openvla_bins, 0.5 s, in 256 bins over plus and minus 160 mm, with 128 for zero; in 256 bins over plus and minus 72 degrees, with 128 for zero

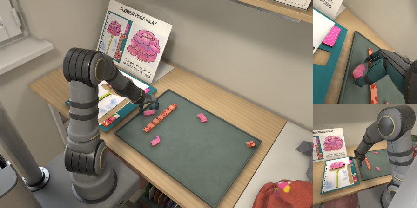R -29 29 1125, 0 70 71, 92 -28 28, 39, tips 13 4 105, 13 75 106, 6 37 62. Base. Camera 845, 1 -71 -71

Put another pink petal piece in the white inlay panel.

128 129 130 128 128 128 96 128 133 128 128 124 128 128 128 127 128 128 128
